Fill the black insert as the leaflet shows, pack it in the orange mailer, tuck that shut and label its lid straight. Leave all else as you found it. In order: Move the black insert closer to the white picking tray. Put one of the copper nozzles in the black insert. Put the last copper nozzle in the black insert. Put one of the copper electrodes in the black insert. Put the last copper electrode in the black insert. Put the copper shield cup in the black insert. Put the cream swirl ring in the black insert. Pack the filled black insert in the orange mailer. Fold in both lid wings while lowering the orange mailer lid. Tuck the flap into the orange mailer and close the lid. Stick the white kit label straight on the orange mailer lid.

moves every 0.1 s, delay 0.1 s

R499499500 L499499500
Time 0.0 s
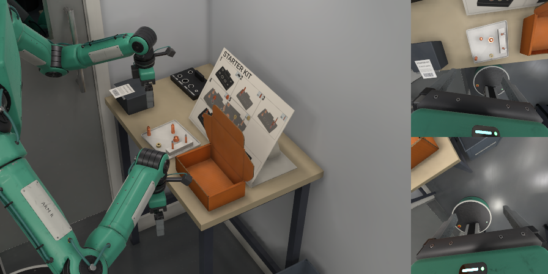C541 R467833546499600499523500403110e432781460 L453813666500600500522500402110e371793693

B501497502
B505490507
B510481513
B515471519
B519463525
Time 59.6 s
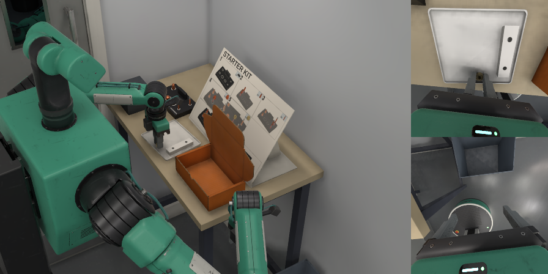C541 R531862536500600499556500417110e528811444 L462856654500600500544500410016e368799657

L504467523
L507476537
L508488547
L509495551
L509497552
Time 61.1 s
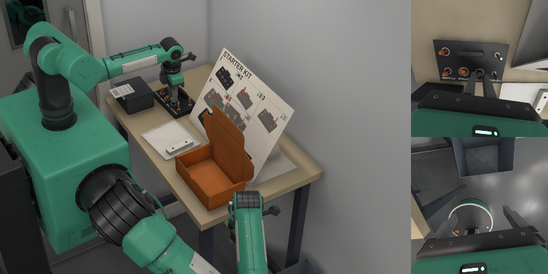C541 R531862536500600499556500417110e528811444 L472851710500600500543500410016e392792664

L500499499
hold
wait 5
L500500499
L500502499
L500503499
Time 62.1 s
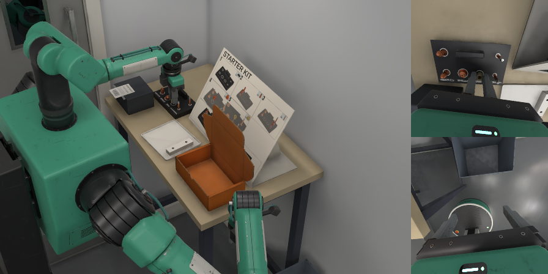C541 R531862536500600499556500417110e528811444 L472853711500600500543500410016e392793663

L500504498
L499504498
L499503499
L499502499
hold
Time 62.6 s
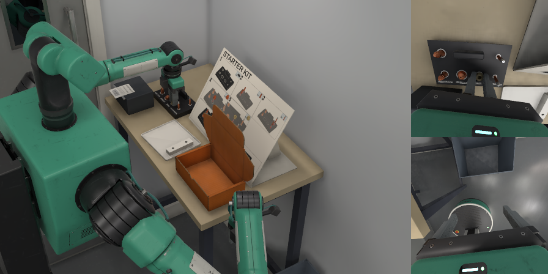C541 R531862536500600499556500417110e528810444 L473855710500600500543500410016e392793663

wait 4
L499499499
L499497499
L499496499
L498496498
hold
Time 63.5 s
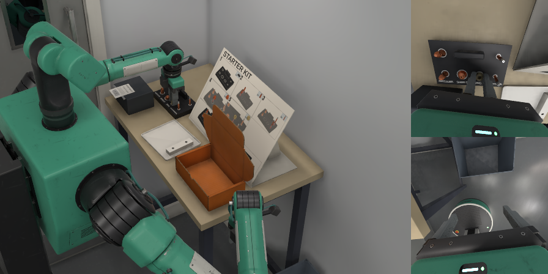C541 R531862536499600499556500417110e528811444 L472854710500600500543500410016e392793663

L499500499
L500502499
L500503499
L499502499
hold
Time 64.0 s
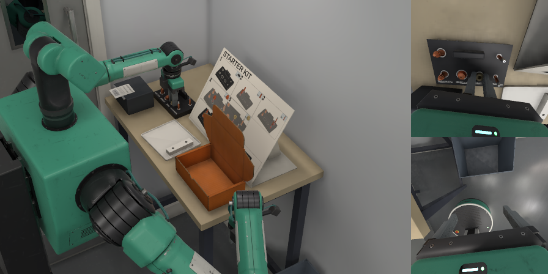C541 R531862536500600499556500417110e528811444 L472855710500600500543500410016e392794663

hold
L500499499500500500510
hold
L500498499
hold
hold
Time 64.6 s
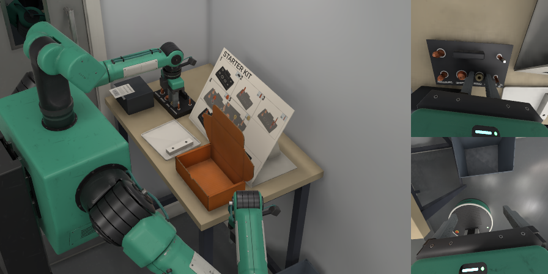C541 R531862536500600499556500417110e528811444 L472855710500600500543500410026e392794663

hold
L500489499e501494503
L501479501501500499500
L503472507502499497500
L506472511503496495500
L509480515505493490500
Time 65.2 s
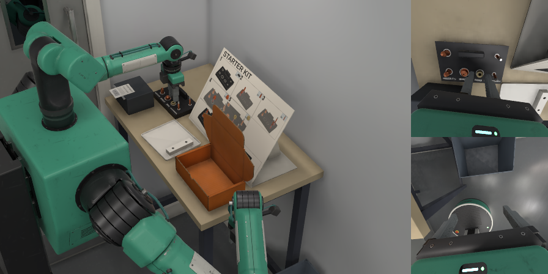C541 R531862536500600499556500417110e528811444 L473848712502600501544500410026e391791665

L511491517507492487540
L509499515506494490540
L506502511503497495540
L503502505501499498519
L501500501
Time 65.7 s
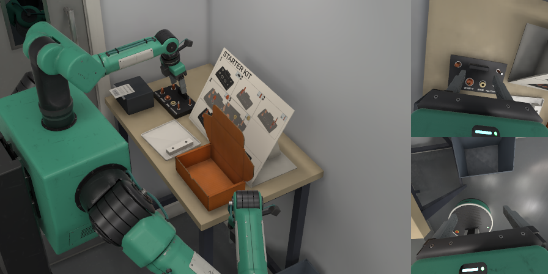C541 R531862536500600499556500417110e528811444 L478844720517598511553500415073e390791665

hold
hold
hold
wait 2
L501505500
L502512501
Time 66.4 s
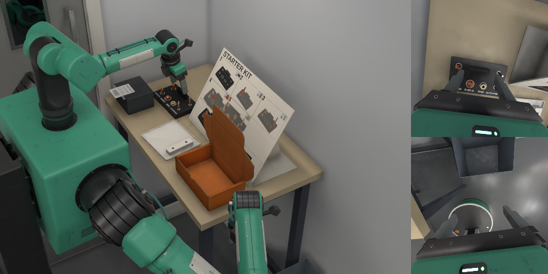C541 R531862536500600499556500417110e528811444 L478844721518598511554500416073e390791665

L503515501
L503516501
L502514501
L501511500
L501505500
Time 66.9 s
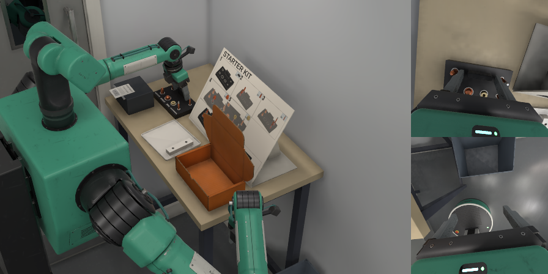C541 R531862536500600499556500417110e528811444 L480853722517598511553500416073e394793663

hold
hold
L499498499501500500466
L499499499
hold
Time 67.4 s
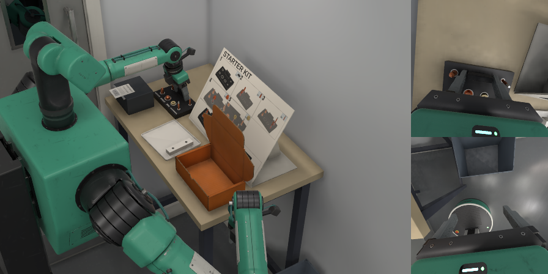C541 R531862536500600499556500417110e528811444 L480854722518598512553501415055e394794663

hold
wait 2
L499490498
L498480498
L496470497
L493464493499499500500
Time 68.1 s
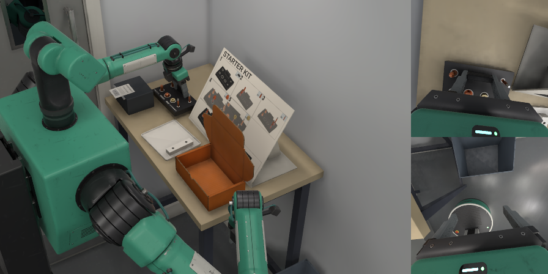C541 R531862536499600499556500417110e528811444 L480849722518598512553501415055e393793663

L493461484499500500500
L494462474
L499474461e485495502
L505488452
L508497448500501501500
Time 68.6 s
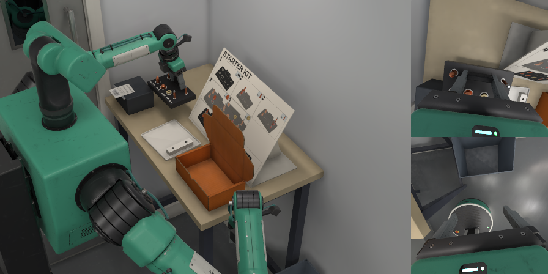C541 R531862536500600499556499417110e528810443 L478833709518598512554500416055e384789666

L510499447
L510499448
L509499447
L509500447499501500500
L509499448
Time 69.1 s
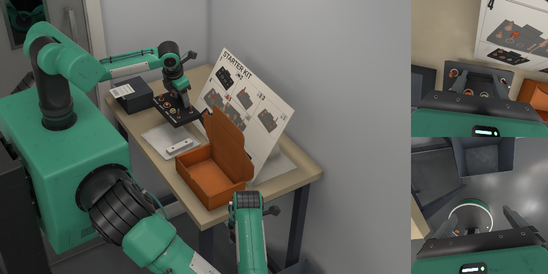C541 R531862536499600499556500417110e528810444 L483832680518598512553500415055e382793663

L509499448500501500500
L509499448
L509499448500501501500
L509499448
L510499448
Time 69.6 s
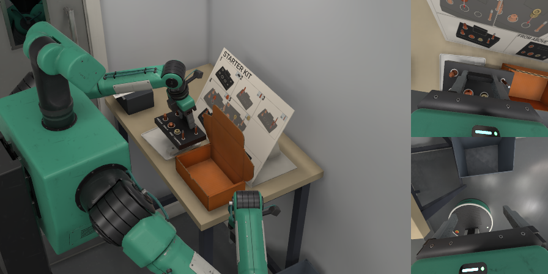C541 R531862536500600499556500417110e528810444 L488832652518598511552501414055e388800659

L511499449500501500500
L515499451
L520498454e536511486
L527498458e541509484
L532499461e544508482
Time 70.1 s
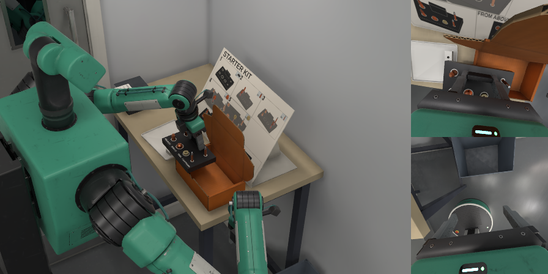C541 R531862536500600499556500417110e528810444 L497832626518598511551500414055e403808652

L532499467
L528500474
L521502485
L514504495
L507503500
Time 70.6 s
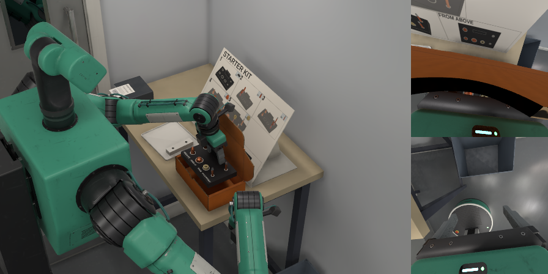C541 R531862536499600499556500417110e528811444 L512834612518598511551500414055e422811643

hold
hold
hold
hold
hold
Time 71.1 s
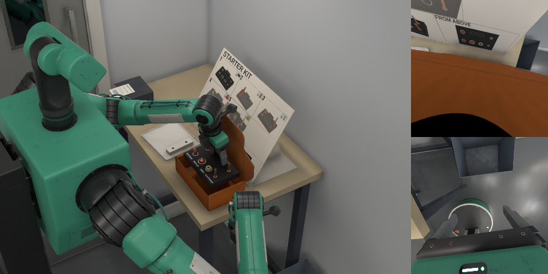C541 R531862536499600499556500417110e528811444 L514834612518598511551500414055e424811642

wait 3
L498498500
hold
L498499500
hold
hold
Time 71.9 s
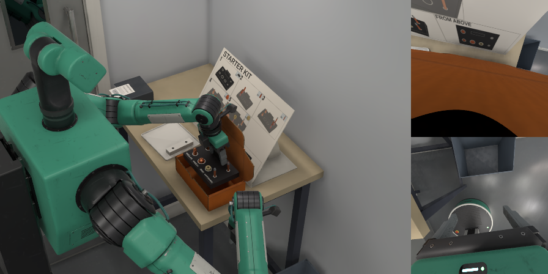C541 R531862536499600499556500417110e528811444 L513835612518598511551500414055e423811642

L496510500500501500500
L494522500
L494528499500501500500
L495527498
L492519496
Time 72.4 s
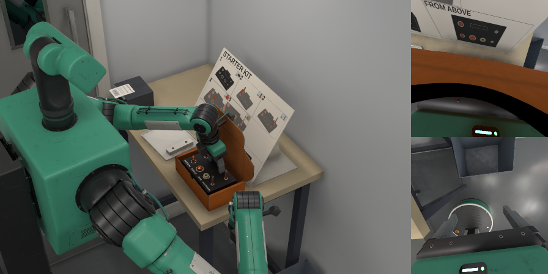C541 R531862536499600499556500417110e528811444 L512845612518598511550500413055e419814641

L488510494
L487504493
L487502492
L492500495
L498499499
